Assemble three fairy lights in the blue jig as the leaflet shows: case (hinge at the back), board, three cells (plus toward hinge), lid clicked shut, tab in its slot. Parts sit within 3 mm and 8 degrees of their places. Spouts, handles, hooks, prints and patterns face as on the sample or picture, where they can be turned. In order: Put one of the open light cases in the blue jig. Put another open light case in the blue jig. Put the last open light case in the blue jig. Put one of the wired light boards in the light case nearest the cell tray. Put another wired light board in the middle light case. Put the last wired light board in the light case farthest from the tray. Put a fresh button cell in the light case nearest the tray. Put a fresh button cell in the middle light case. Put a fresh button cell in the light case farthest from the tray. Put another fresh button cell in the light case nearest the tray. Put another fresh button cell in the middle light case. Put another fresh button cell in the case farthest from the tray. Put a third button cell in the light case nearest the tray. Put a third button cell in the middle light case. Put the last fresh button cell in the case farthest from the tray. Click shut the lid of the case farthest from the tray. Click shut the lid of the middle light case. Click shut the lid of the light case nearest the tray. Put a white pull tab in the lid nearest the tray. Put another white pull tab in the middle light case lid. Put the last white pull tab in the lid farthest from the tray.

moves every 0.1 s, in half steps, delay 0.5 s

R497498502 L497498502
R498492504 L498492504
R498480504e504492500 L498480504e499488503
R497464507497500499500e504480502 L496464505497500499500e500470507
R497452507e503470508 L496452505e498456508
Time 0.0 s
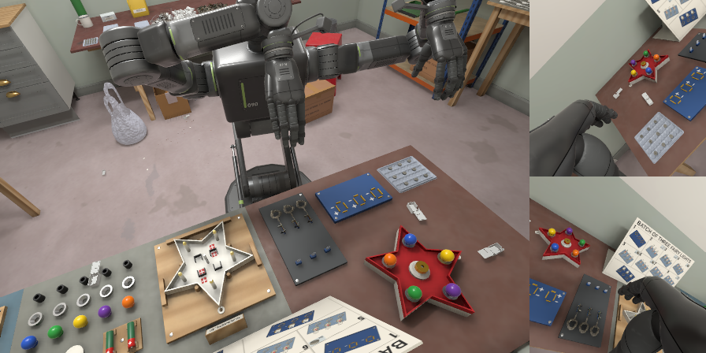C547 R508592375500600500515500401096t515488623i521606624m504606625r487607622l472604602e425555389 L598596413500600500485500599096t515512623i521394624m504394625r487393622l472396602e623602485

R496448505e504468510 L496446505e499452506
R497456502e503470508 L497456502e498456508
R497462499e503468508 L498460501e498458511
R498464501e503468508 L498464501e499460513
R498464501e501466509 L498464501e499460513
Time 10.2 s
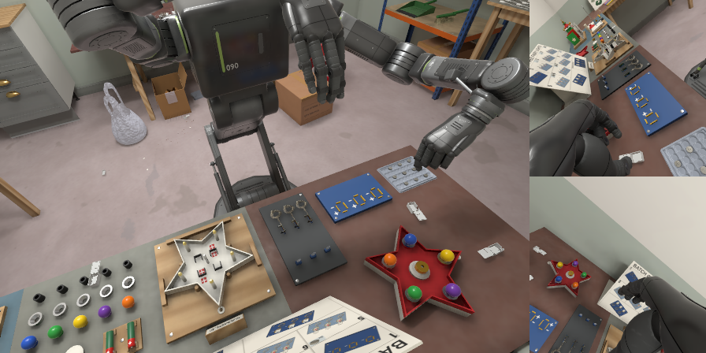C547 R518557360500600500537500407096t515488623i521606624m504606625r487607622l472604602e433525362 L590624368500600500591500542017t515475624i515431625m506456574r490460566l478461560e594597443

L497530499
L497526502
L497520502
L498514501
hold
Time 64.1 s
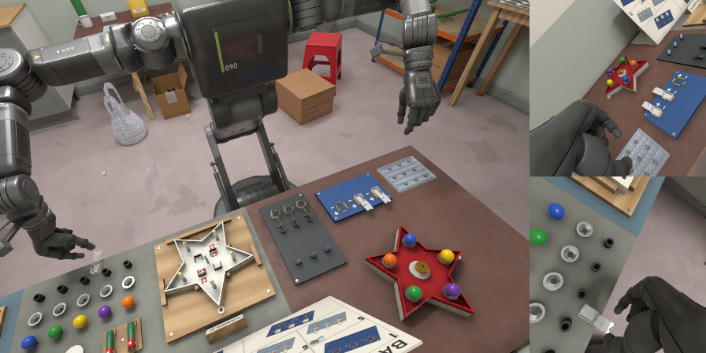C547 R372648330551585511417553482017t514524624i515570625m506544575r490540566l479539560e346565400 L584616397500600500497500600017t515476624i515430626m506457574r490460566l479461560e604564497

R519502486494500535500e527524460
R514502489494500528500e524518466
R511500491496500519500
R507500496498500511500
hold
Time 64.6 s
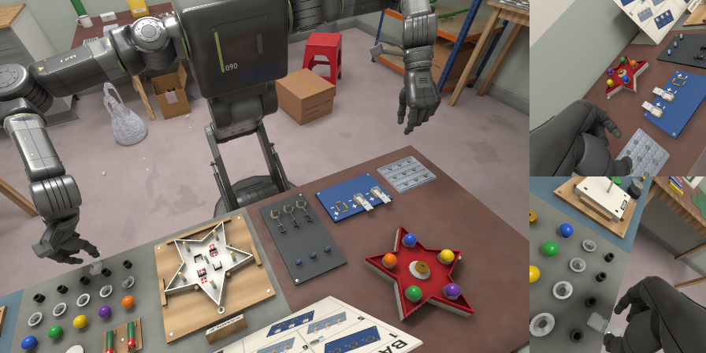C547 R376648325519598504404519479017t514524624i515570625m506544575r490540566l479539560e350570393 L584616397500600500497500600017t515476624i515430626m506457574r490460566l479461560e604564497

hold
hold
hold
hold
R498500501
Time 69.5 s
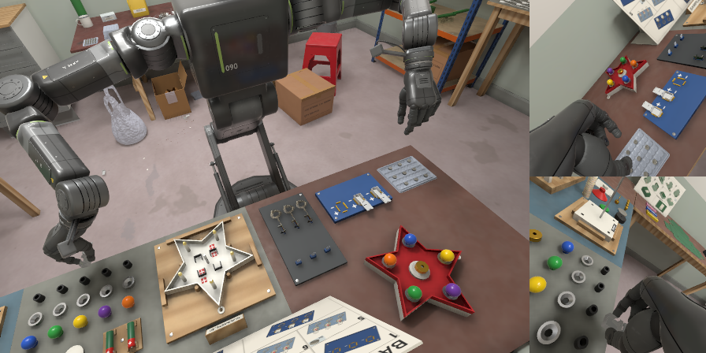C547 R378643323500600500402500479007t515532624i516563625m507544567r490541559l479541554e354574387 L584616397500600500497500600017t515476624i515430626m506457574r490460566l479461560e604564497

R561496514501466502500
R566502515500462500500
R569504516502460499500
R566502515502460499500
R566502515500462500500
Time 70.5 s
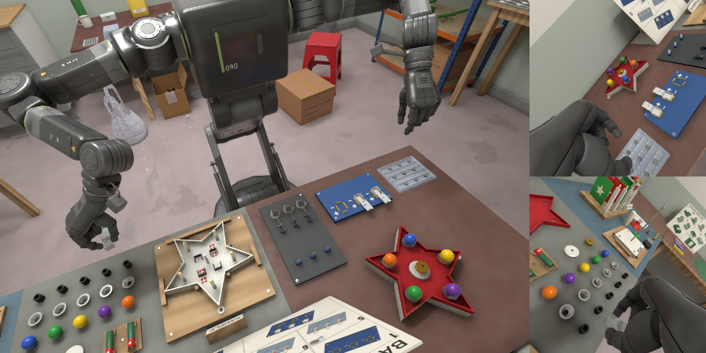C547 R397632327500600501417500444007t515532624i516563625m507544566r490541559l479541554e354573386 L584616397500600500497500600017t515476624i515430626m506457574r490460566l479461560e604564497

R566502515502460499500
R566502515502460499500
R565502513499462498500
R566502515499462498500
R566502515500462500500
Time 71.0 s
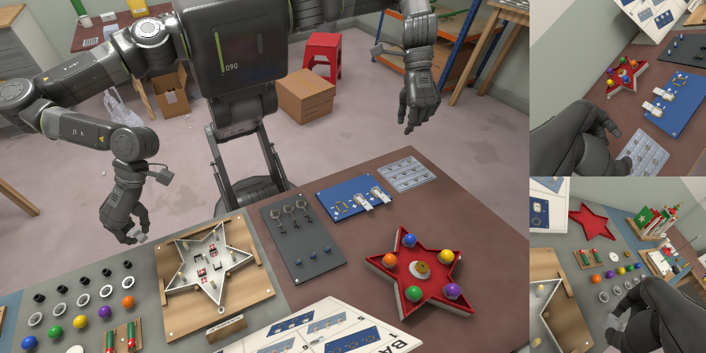C547 R416633332500600500446500416007t515532624i516563625m507544566r490541559l479541554e357575382 L584616397500600500497500600017t515476624i515430626m506457574r490460566l479461560e604564497

R566502515500462500500
R566502515502462499500
R566500515502460499500e524504478
R566500515499460498500e528504477
R565502516499462498500e529510479
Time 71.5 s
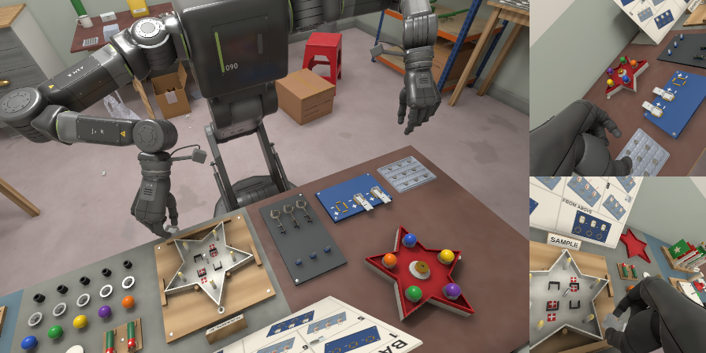C547 R434633336500600500479500402007t515532624i516563625m507544566r490541559l479541554e362578378 L584616397500600500497500600017t515476624i515430626m506457574r490460566l479461560e604564497

R565502516500462500500e531510478
R566502515500462500500
R566502515501462497500
R565502516502462499500
R563500514500462500500
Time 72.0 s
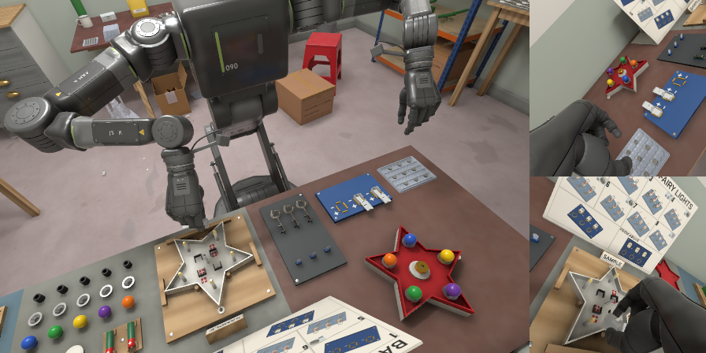C547 R452634340500600500515500401006t515532624i516563625m507544566r490541559l479541554e369581371 L584616397500600500497500600017t515476624i515430626m506457574r490460566l479461560e604564497

R563502514499460498500
R566502515499460498500
R565502516500462500500e544498477
R565500516500462500500
R565500513501462497500
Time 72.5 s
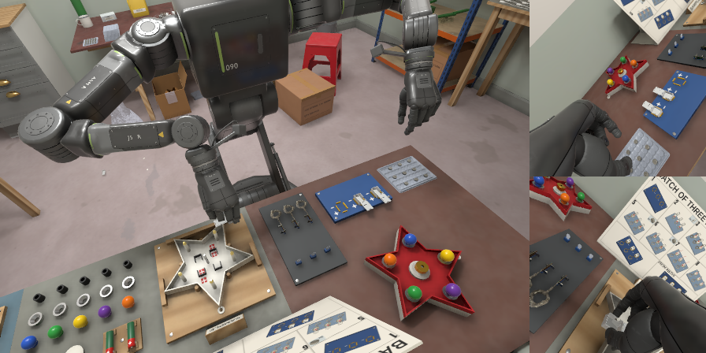C547 R468635344500600501546501411006t515532624i516563625m507544566r490541559l479541554e378584365 L585616397500600500497500600017t515476624i515430626m506457574r490460566l479461560e604564497

R565502516501462497500
R563502514500462500500
R563500514500462500500
R550500511499470498500
R523500507501484497500
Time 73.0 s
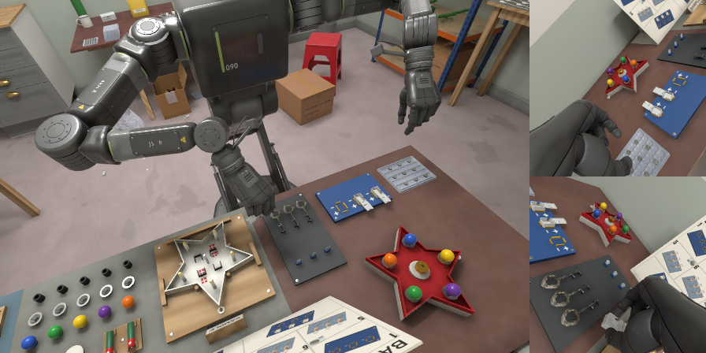C547 R488635348499600500577501436006t515532624i516563625m507544566r490541559l479541554e390585360 L585616397500600500497500600017t515476624i515430626m506457574r490460566l479461560e604564497

R504498502
hold
R496498500500502500500
hold
hold
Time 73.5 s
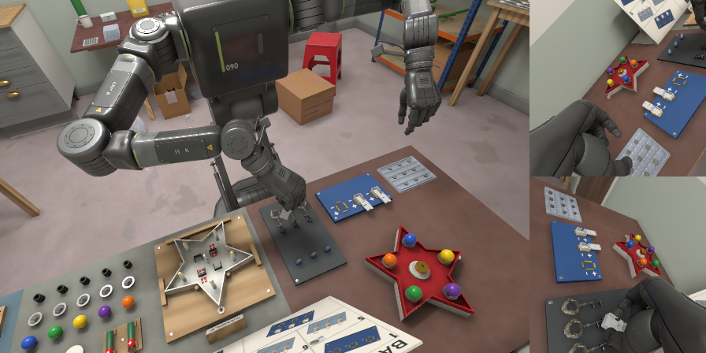C547 R505636352499600500594500465006t515532624i516563625m507544566r490541559l479541554e403585355 L585616397500600500497500600017t515476624i515430626m506457574r490460566l479461560e604564497

R526500507500484500500
R553500514500468500500e554492487
R567500517500460500500e567490486
R566500515500460500500e566494492
R565502516499460498500
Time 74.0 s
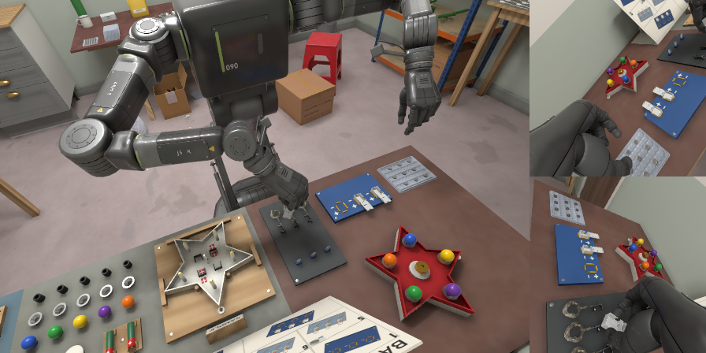C547 R506636352500600501594500466006t515532624i516563625m507544566r490541559l479541554e404585355 L585616397500600500497500600017t515476624i515430626m506457574r490460566l479461560e604564497

R563500514499462498500
R563502514500462500500
R563500517500462500500
R557504516499464498500
R551506513501470497500
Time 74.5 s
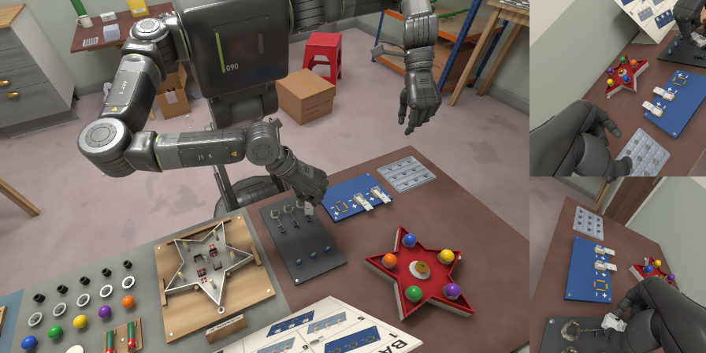C547 R517637355499600501599501489006t515532624i516563625m507544566r490541559l479541554e417584353 L585616397500600500497500600017t515476624i515430626m506457574r490460566l479461560e604564497

R533514507499480498500
R518520505499488498500
R505526504500494500500
R498530501500498500500
R498528501
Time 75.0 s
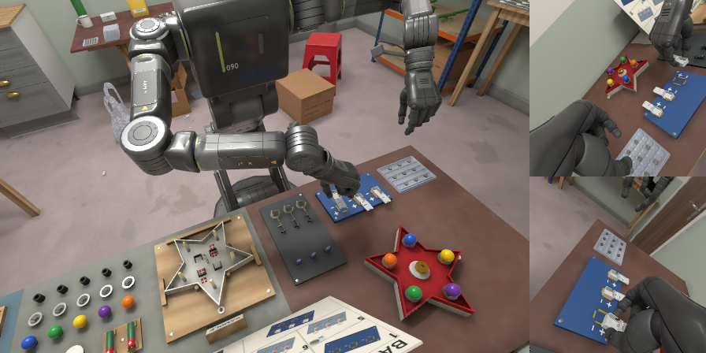C547 R534638359499600500597501524006t515532624i516563625m507544566r490541559l479541554e436586355 L585616397500600500497500600017t515476624i515430626m506457574r490460566l479461560e604564497

R498524501e504508502
R498518501e504504502
R497510499
hold
R497500499
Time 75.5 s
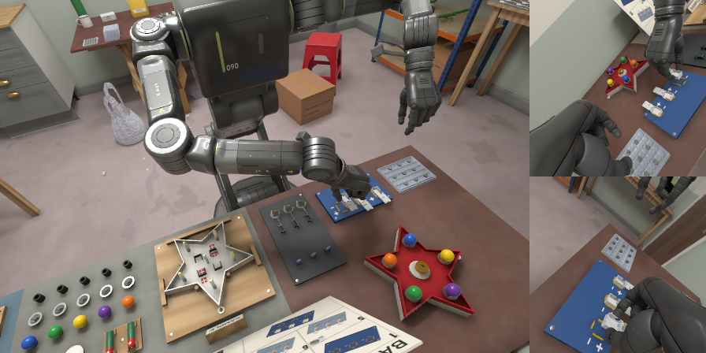C547 R541643361499600501593500537006t515532624i516563625m507544566r490541559l479541554e443590358 L585616397500600500497500600017t515476624i515430626m506457574r490460566l479461560e604564497

hold
R498498501
hold
hold
hold
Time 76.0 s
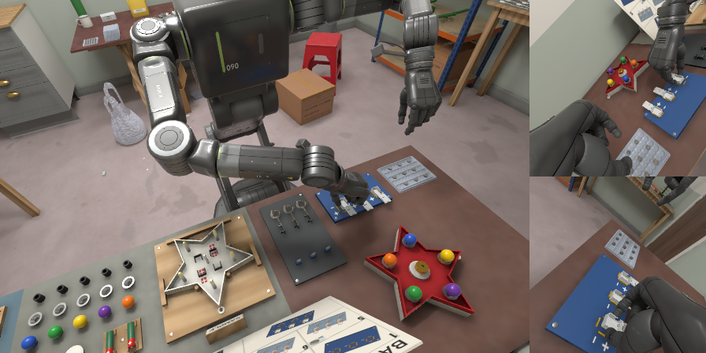C547 R541649361500600501593500538006t515532624i516563625m507544566r490541559l479541554e444592358 L585616397500600500497500600017t515476624i515430626m506457574r490460566l479461560e604564497

hold
R496496500
hold
hold
R497498502
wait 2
R498500501
R497504502
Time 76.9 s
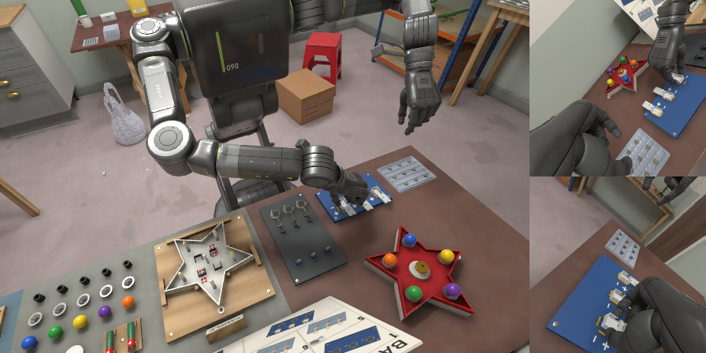C547 R541649361500600500593500537006t515532624i516563625m507544566r490541559l479541554e443592358 L585616397500600500497500600017t515476624i515430626m506457574r490460566l479461560e604564497

R497506502
R496508500497500499500
R496508500
R497508502
R497506502
hold
R498500501
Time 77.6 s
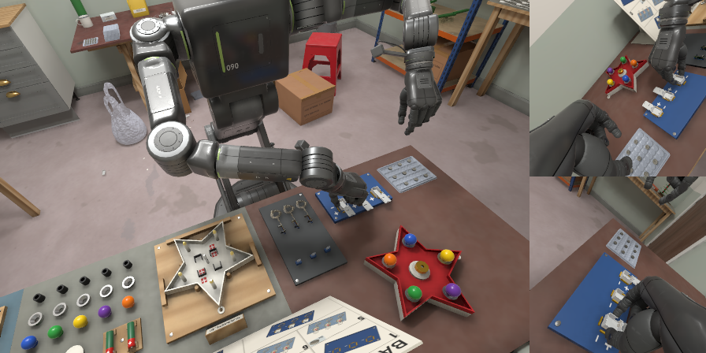C547 R541650361500600500593500537006t515532624i516563625m507544566r490541559l479541554e443592358 L585616397500600500497500600017t515476624i515430626m506457574r490460566l479461560e604564497

hold
hold
hold
Lt500501500i500499500
Lt500509502i499490502
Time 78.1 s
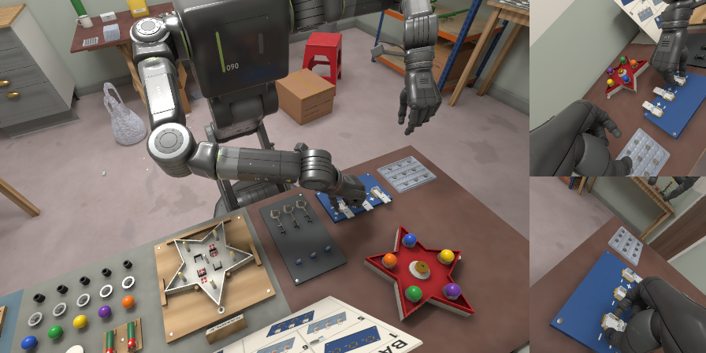C547 R541652361500600499593500537006t515532624i516563625m507544566r490541559l479541554e443593359 L585616397500600500497500600017t515476624i515430626m506457574r490460566l479461560e604564497

Lt500522502i499477501
Lt500531500i500470499
Lt500528497i501475496
hold
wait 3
Rt501503500i500497500 Lt500495501i499504500
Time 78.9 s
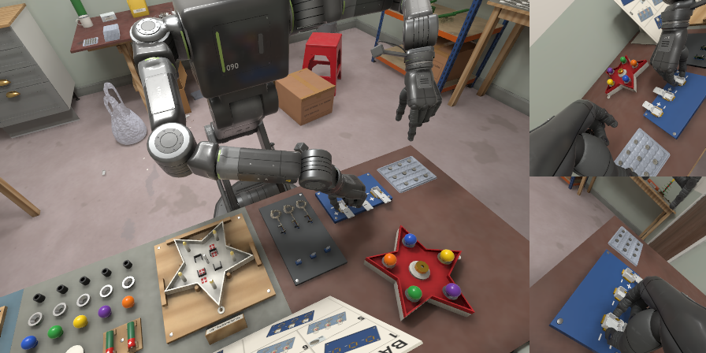C547 R541652361500600499593500537006t515532624i516563625m507544566r490541559l479541554e443593359 L585616397500600500497500600055t515500626i514403626m506457574r490460566l479461560e604564497

Rt501500500i500499500 Lt500490501i499510500
Rt500499500i500501500 Lt500487501i500509500
Rt500498500i500502500 Lt500488499
Rt500498500i500502500 Lt500489493i500506491
Rt500497500i500503500 Lt500488486i500510485
Rt500495500i500503500m500500502r500500502l500500501 Lt501489484i501511483
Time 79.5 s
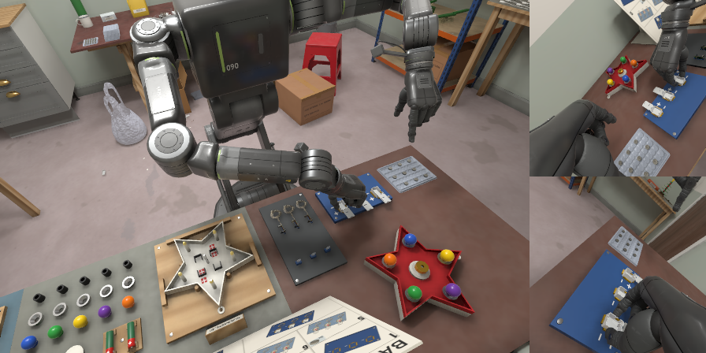C547 R541652361500600499593500537007t515532624i515563625m507544566r490541559l479541554e443593359 L585616397500600500497500600065t515509624i515403626m506457574r490460566l479461560e604564497

Ri500503500m500498504r500499504l500498503 Lt501491488i501510489
Rt500497500m500498504r500499504l500499504 Lt502489494i502510496
Rm500500506r500499504l500499504 Lt501490498i501510499
Rt500499500l501499502 Lt501489500i501505500
Rr500500502l500500501 Li501505500
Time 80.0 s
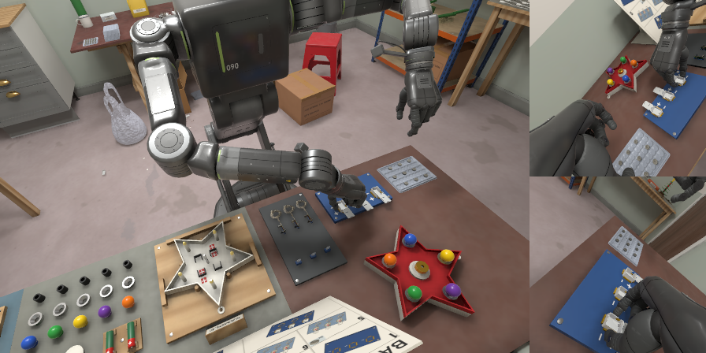C547 R541652361500600499593501537012t515528624i515566625m507544566r490541559l479541554e443593359 L585616397500600500497500600036t515489615i515419615m506457574r490460566l479461560e604564497

Rl500500501 Lt499503500i500501500
Rl500500501 Lt499504499i500505499m501500497r500500498l500500498
Lt500502500i500503500m501500500r500500501l500501500
Lt501497500m500500501r500500501l500500501
Rr500500501 Lt501496500l500500501
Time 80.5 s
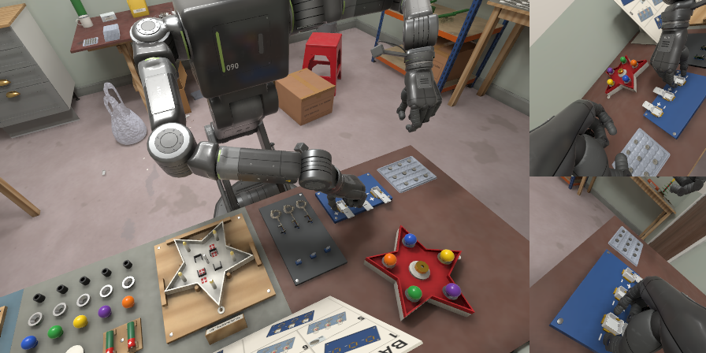C547 R541652361500600499593501537016t515525624i515569625m507543573r490540565l479539559e443593359 L585616397500600500497500600015t517474607i517431608m506457574r490460566l479461560e604564497

Lt500499499i500501499
Lt500498499i500503499m500500498r500500498l500499498
Lt500501500i500501500m500499500r499500500l501500500
Lt500498499i500502499m500500499r500500499l500500499
Lt501499500i500498500m500500501r500500501l500500501
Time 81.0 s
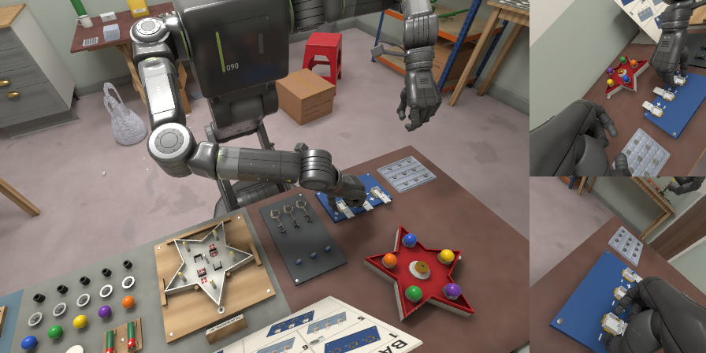C547 R541652361500600499593500537017t515525624i515569625m507543574r490540566l479539559e443593359 L585616397500600500497500600013t517474607i518436608m506457574r490460566l479461560e604564497

Lm500500501
Lt500499501
R498494501
R498488501
R497478499 L491500496
R496466500 L475508487500496500500
R487458499500502500500 L454518472500494500500
R472456494500508500500 L432528456500490500500
R447460486500516500500e441472478 L415536447500488500500
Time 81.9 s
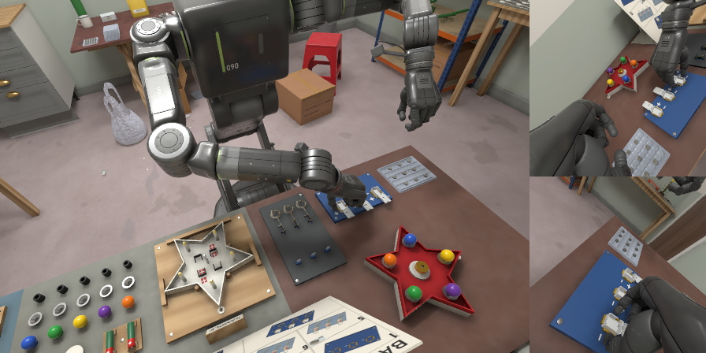C547 R541652361500600499593501537017t515525624i515569625m507543574r490540566l479539560e443593359 L585616397500600500497500600010t518470607i518435607m506457574r490460566l478461560e604564497

R422466481500524500500e415472478 L408538444499486498500
R402468479502530499500e395476483 L407538443499486498500
R393470477502534499500 L406538441500486500500
R389474478501536502500 L409538442498486501500e473510363
R392474478501536502500 L410538443498486501500e462514368
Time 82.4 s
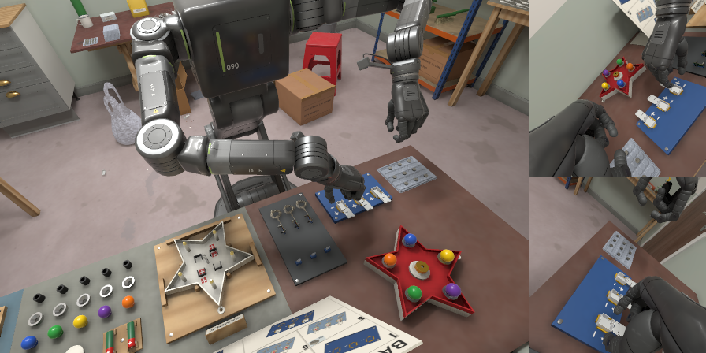C547 R538643361500600499594501535017t515525624i515569625m507543574r490540566l479539560e439589356 L576620391499600500493500600009t517470607i518435607m506457574r490460566l478461560e606561487

R392472478500534500500 L411538445500486500500
R391472477500534500500 L410538443500486500500
R391472477501534502500 L410538443497486499500
R391474477501536502500 L410540443499486498500e420536396
R391474477500536500500 L415538447500488500500e417534410
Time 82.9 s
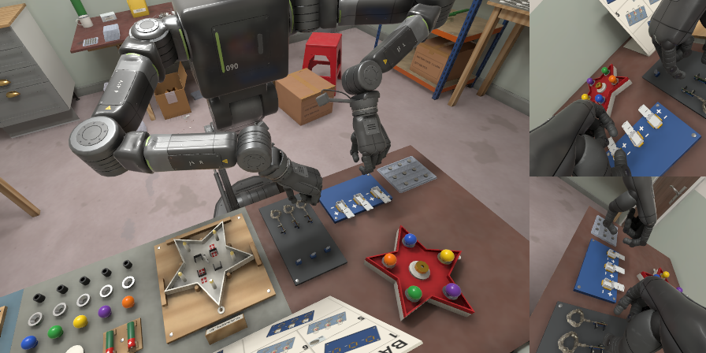C547 R510635354500600500600500504017t515525624i515569625m507543574r490540566l479539560e412583353 L550632374500600500480500598009t517470607i518435607m506457574r490460566l478461560e604561451

R391472477500536500500 L426536454500490500500e426532431
R391472477501534502500 L449536468498492501500e446530456
R393472477501534502500 L474532485
R395472479501534502500 L493526497
R395472479500534500500 L501516502
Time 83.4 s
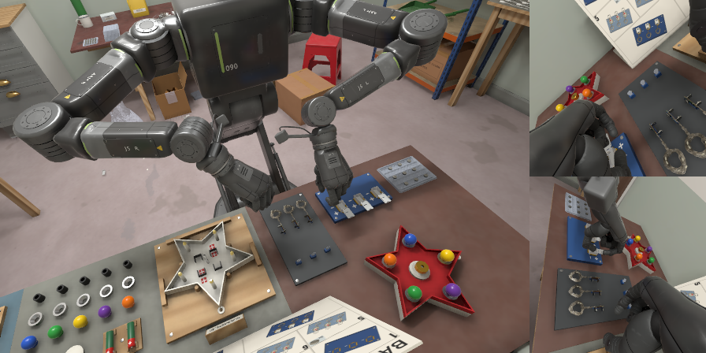C547 R481628347500600500596500472017t515525624i515569625m507543574r490540566l479539560e383578361 L526643358500600501467500595009t517470607i518435607m506457574r490460566l478461560e587569420

R399474479500534500500 L501508502
R406476482500532500500 L501504502
R424480484501524502500
R449486490501516502500
R474492493499510503500
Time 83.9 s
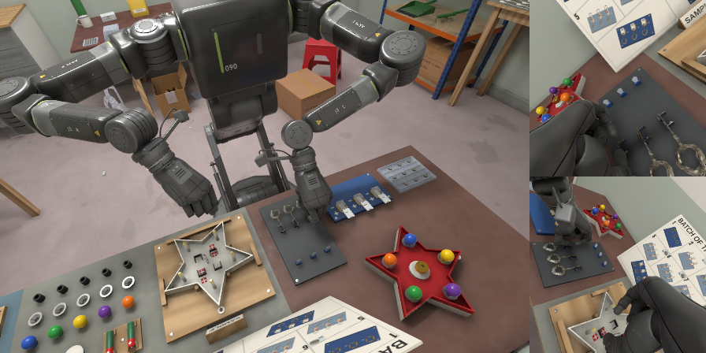C547 R452621341500600500582500443017t515524624i515569625m507543574r490540566l479539560e360571379 L516652352500600500463500593009t517470607i518435607m506457574r490460566l478461560e574576410

R492496498
R500496500500500500500
hold
hold
R502498503
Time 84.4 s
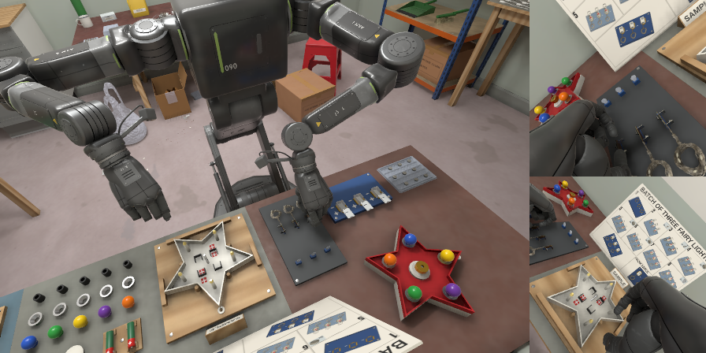C547 R432616336500600500567500426017t515524624i515569625m507543574r490540566l479539560e349566394 L516653352500600500463500593009t517470607i518435607m506457574r490460566l478461560e574577410

hold
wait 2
R505498504 L504498502
hold
R504498502
hold
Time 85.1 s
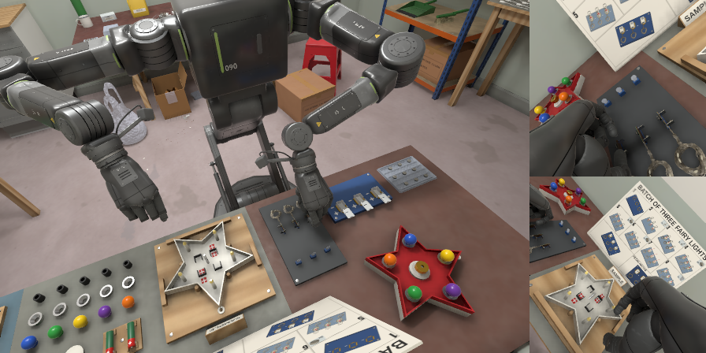C547 R431616336500600500567500425017t515524624i515569625m507543574r490540566l479539560e348565395 L517653352500600500463500593009t517470607i518435607m506457574r490460566l478461560e574577410

hold
L501504502
L501508502500498500500
L501512502
L502512499
L500510500
L501504502
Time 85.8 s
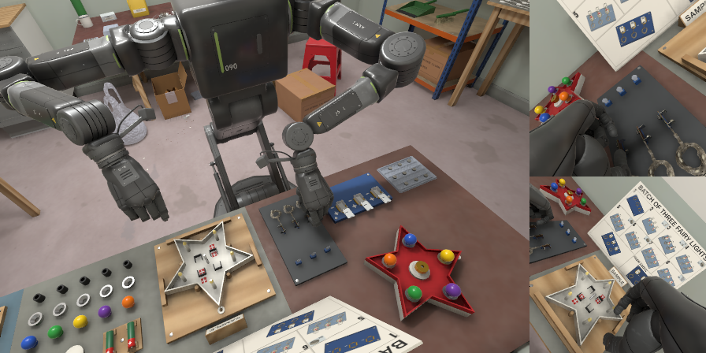C547 R432616336500600500567500425017t515524624i515569625m507543574r490540566l479539560e349566395 L517653352500600500463500593009t517470607i518435607m506457574r490460566l478461560e575577410

hold
L502500503t500501500
hold
hold
Lt500498500i500502500
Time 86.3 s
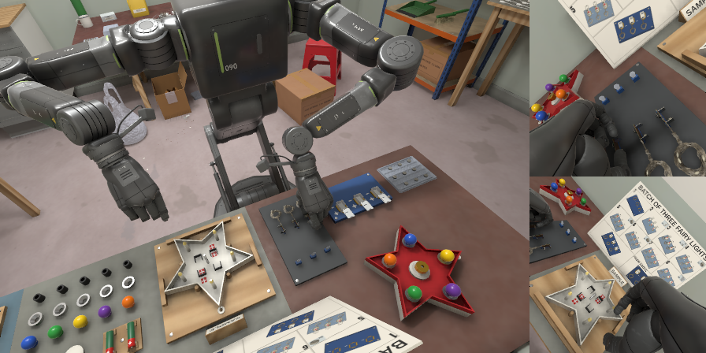C547 R432616336500600500567500425017t515524624i515569625m507543574r490540566l479539560e349566395 L517656352500600500462500593009t517470607i518435607m506457574r490460566l478461560e574579410

Lt500496500i500504500
Li500504500
Li500502500
Lt499500499i500502499m500500499r500500499l501500499
Lt500498498i501503498m500500497r500500497l501500497
hold
L501496502t500498499i500502499m500500497r500500497
L501492502m500500497r500500497l500500498
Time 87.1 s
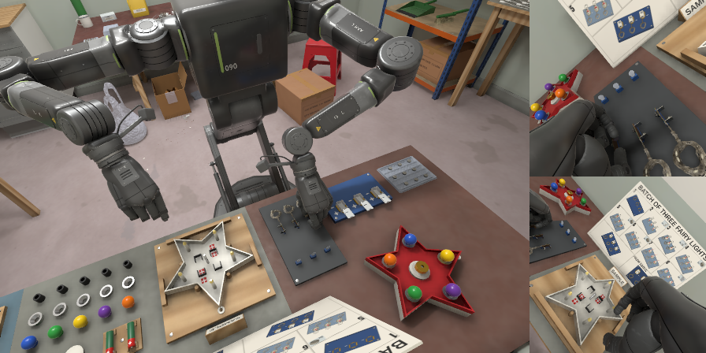C547 R432616336500600500567500425017t515524624i515569625m507543574r490540566l479539560e349566395 L517656352500600500462500593007t518468606i518437608m506457574r490460566l478461560e574580410

L501486502m500500497r500499498
L499482503l500499498
L496478509
L495472518
L490464530e504478500
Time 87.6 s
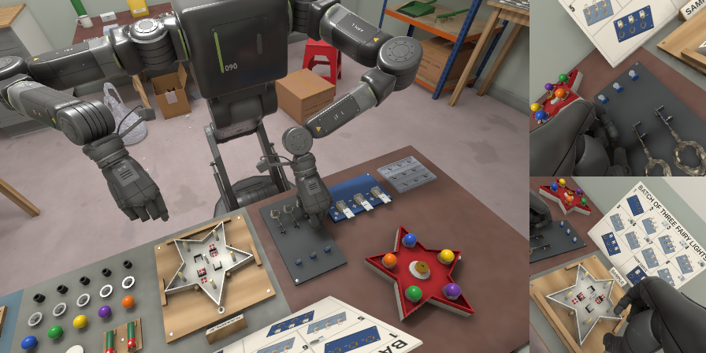C547 R432616336500600500567500425017t515524624i515569625m507543574r490540566l479539560e349566395 L517656352500600500462500593007t518469606i518437607m506457571r490460563l479461557e574580410

L489458538e504474500
L489450542e508472502
L496444543e514472508
L517444541e526466519
L541448543i501503499r500500499
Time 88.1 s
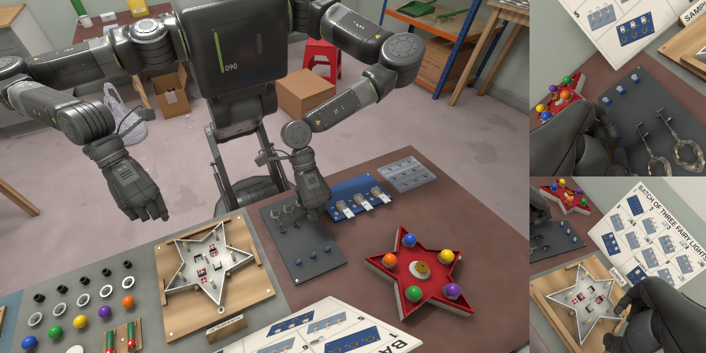C547 R432616336500600500567500425017t515524624i515569625m507543574r490540566l479539560e349566395 L516652354500600500462500593007t518468606i518437607m506457568r490459561l479460555e575577410

L570464543t500497499m500499499
L592482544t500498499e569480579
L603496544i500502499e572484596
L608498543e568488608
L606500544e563492619
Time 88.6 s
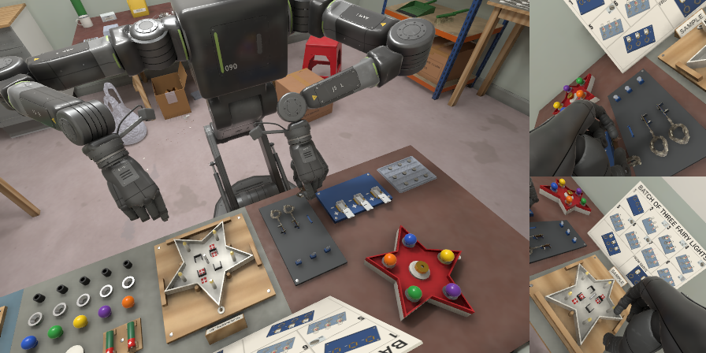C547 R431616336500600500567500425017t515524624i515569625m507543574r490540566l479539560e349566395 L515639365500600500462500593007t518468606i518437607m506457568r490459561l479460555e579570412

L603500544e550492620
L593506538
L577516532
L554528518
L533536503
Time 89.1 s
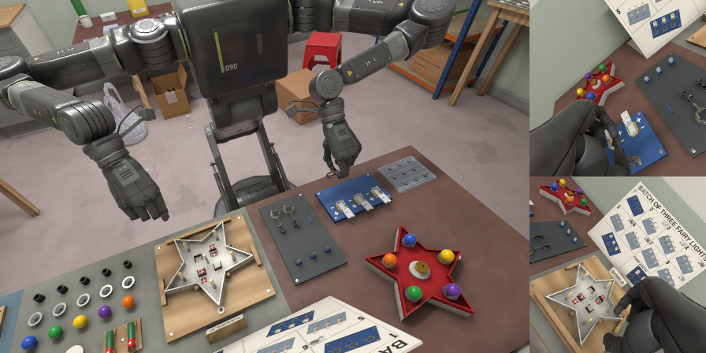C547 R432616336500600500567500426017t515524624i515569625m507543574r490540566l479539560e349566395 L539634376500600500462500593007t518469606i518437607m506456567r490459560l479460554e597564435

L519534486
L515526472
L516524462
L518522460e491504468
L515524464e492502469
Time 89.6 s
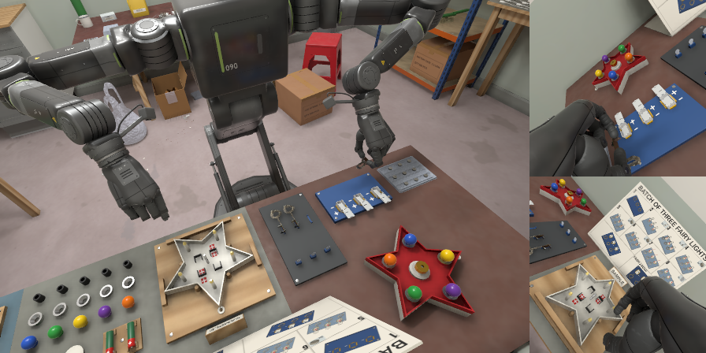C547 R432616336500600500567500425017t515524624i515569625m507543574r490540566l479539560e348566395 L560636385500600500462500593007t518468606i518437607m506456567r490459560l479460554e606565461

L511522469
L509522477
L508518486
L503514493
L502508496
